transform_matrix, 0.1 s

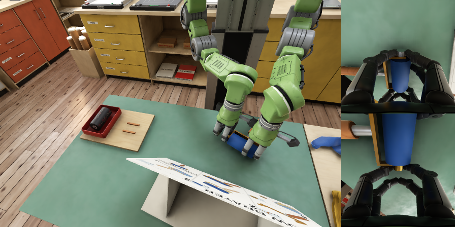R 452 -45 28, 7 -5 -100, 88 -47 8, 15, tips 18 -14 146, 18 17 146, -18 6 142, -18 -6 142. L 510 65 34, 0 0 -100, 84 -54 0, 15, tips 19 21 146, 18 -9 146, -18 -39 146, -18 36 146. Base. Camera 884 -123 603, -65 -20 -73, -21 97 -8
right matrix: 0.469 0.880 0.069 0.452 0.883 -0.467 -0.051 -0.045 -0.012 0.085 -0.996 0.028; gripper: 0.015; thumb: 0.018 -0.014 0.146; index: 0.018 0.017 0.146; middle: -0.018 0.006 0.142; ring: -0.018 -0.006 0.142
left matrix: 0.537 0.844 0.003 0.510 0.844 -0.537 0.000 0.065 0.002 0.003 -1.000 0.034; gripper: 0.015; thumb: 0.019 0.021 0.146; index: 0.018 -0.009 0.146; middle: -0.018 -0.039 0.146; ring: -0.018 0.036 0.146
base: 0.000 0.000 0.000

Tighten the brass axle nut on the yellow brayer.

right matrix: 0.470 0.839 -0.274 0.456 0.883 -0.442 0.159 -0.046 0.012 -0.317 -0.948 0.028; gripper: 0.000; thumb: 0.018 -0.003 0.141; index: 0.018 -0.002 0.139; middle: -0.018 -0.001 0.139; ring: -0.018 0.002 0.140
left matrix: 0.539 0.843 0.000 0.510 0.843 -0.539 0.001 0.065 0.001 0.000 -1.000 0.033; gripper: 0.000; thumb: 0.019 0.009 0.141; index: 0.017 0.010 0.137; middle: -0.019 -0.020 0.143; ring: -0.019 0.015 0.141
